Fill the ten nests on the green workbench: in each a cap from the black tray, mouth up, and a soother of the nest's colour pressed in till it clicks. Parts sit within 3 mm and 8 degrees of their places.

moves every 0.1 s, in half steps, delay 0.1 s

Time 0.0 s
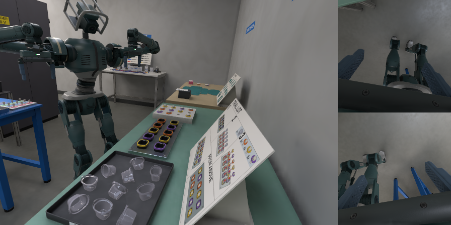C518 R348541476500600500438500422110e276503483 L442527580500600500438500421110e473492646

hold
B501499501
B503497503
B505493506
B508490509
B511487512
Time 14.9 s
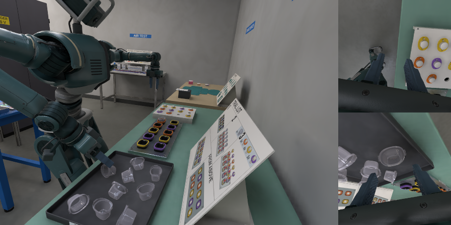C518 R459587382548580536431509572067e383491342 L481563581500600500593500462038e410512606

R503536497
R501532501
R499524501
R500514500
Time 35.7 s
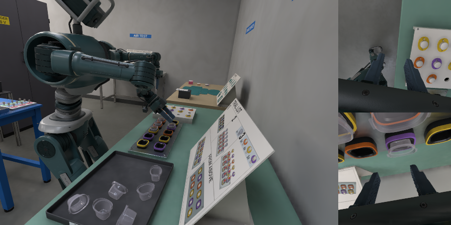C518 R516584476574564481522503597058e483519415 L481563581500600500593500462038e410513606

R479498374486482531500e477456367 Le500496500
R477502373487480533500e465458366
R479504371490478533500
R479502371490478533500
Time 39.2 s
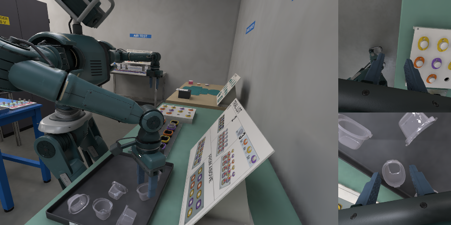C518 R494595361500600500442500582055e430511340 L481563581500600500593500462038e410513606

hold
R500500500
hold
hold
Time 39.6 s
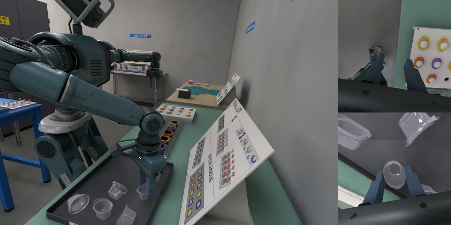C518 R494596361500600500443500582036e430511340 L481563581500600500593500462038e410513606

hold
R500500500500500500496
R500494500
R500472500
R503450506
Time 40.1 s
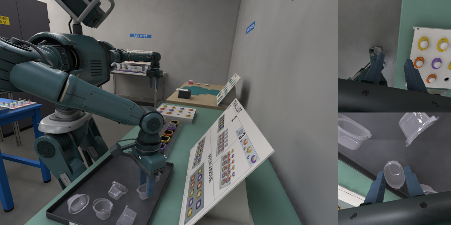C518 R494595361500600500442500582035e430511340 L481563581500600500593500462038e410513606

R504442533500492500500
R509446565500484500500
R516462600500476500500
R518482623500470500500
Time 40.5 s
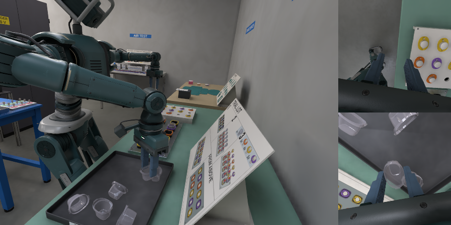C518 R495584371500600500436500577034e430509340 L481563581500600500593500462038e410513606

R518494632500468500500
R518500634501468501500
R518502634501466501500e592486561
R518502634503466500500
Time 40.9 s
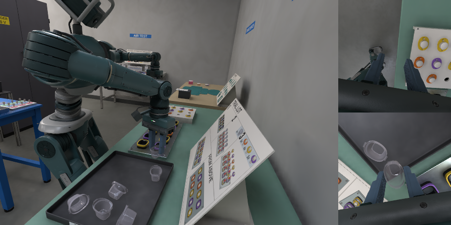C518 R499583398499600499420500560034e446506348 L481563581500600500593500462038e410513606

R518500634501466499500
R517502633501466499500
R518504629501468501500
R517510622501470501500e564506592
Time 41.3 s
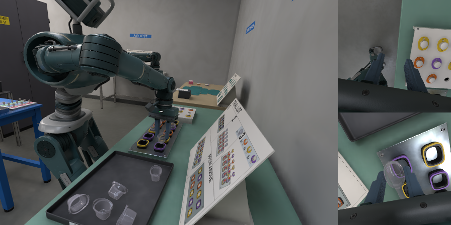C518 R503583427500600499407500538034e465505365 L481563581500600500593500462038e410513606

R513518595501478499500e547506578
R507522564501488499500e527510549
R503516528501494499500
hold
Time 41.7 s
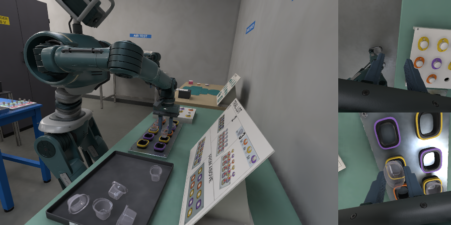C518 R506586444500600500403500525034e476507381 L481563581500600500593500462038e410513606

hold
hold
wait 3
R500500497
hold
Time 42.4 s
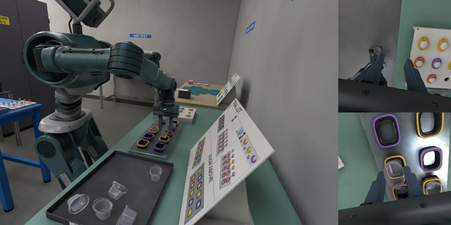C518 R506587445500600500403500524034e476507382 L481563581500600500593500462038e410513606

hold
hold
R500504508
R500512514501500501500
R500526511
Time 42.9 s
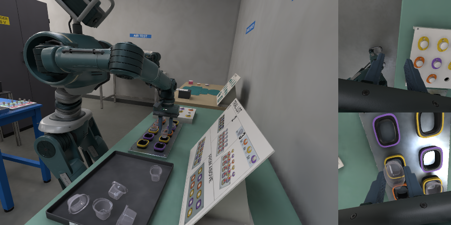C518 R506587445500600500403500524034e476508382 L481563581500600500593500462038e410513606

R500536506
R500530500
R500518500501500499516
hold
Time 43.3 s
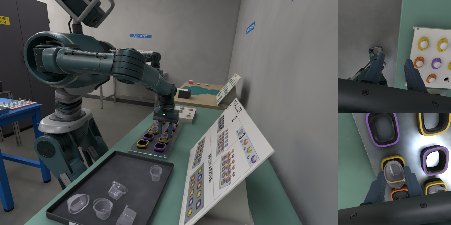C518 R506593446499600500403499524034e477511384 L481563581500600500593500462038e410513606

R500502500500500500500
hold
hold
R500496500
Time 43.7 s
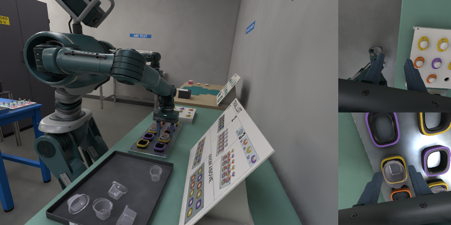C518 R506594446500600501403500524050e477512384 L481563581500600500593500462038e410513606

R500488500
R500468500
R500452494
R497450466500496500500
